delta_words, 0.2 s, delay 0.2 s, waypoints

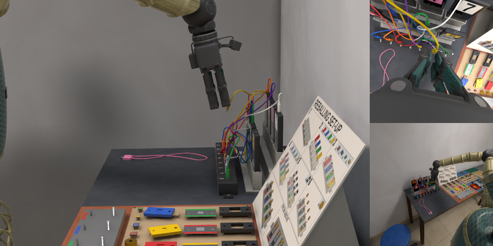R 78 309 1523, 20 98 -1, -8 0 -100, 10. Base. Camera 521, -1 23 97, 100 3 0

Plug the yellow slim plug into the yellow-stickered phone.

R right 46 down 21 near 54 tipnear 1 ccw 3 tipright 15 close 10 B500500500
